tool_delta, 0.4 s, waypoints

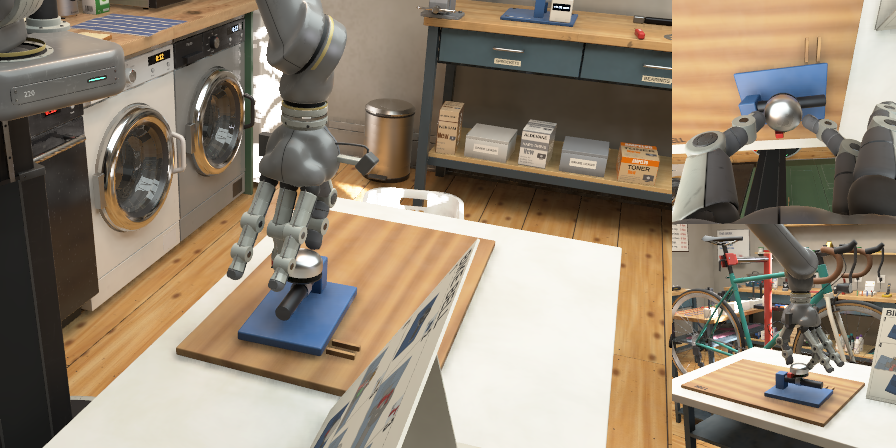R -27 491 998, 0 100 0, -44 0 -90, 50, tips 0 -38 175, 30 119 162, 0 36 178, -30 119 162. Camera 1478, 2 42 91, 100 -4 0

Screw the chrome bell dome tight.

R501499499500500397501t500500500i500502498m500499499r500506495
